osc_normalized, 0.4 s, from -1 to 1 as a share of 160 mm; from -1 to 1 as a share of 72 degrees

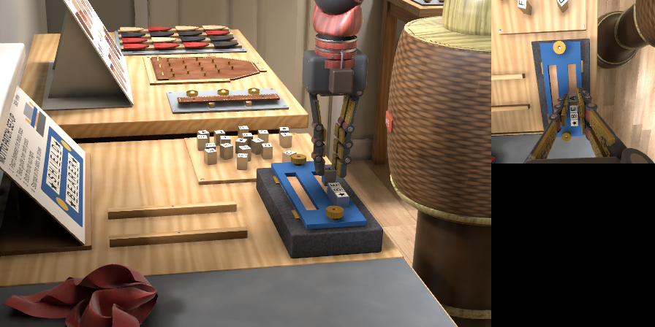R 361 335 88, 0 -1 -100, -99 -15 0, 18. Camera 527 1555 555, -2 -93 -36, -100 2 1

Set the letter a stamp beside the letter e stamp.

[-0.001, 0.004, -0.033, 0.001, 0.008, 0.000, 0.81]
